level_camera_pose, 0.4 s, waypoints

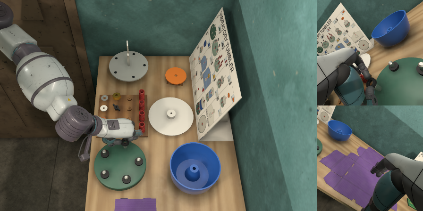R -202 891 94, 0 100 -1, 100 0 8, 119, tips 21 -14 152, 30 130 154, 6 130 154. L -83 1035 537, 10 98 18, -95 15 -28, 10, tips 25 -35 133, 27 -77 136, 9 -55 82. Base. Camera 1098, 3 83 55, 100 -3 0
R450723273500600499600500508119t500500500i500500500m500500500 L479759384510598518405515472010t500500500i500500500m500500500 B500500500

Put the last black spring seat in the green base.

L479763384510598518405515472006t500498499i501504498
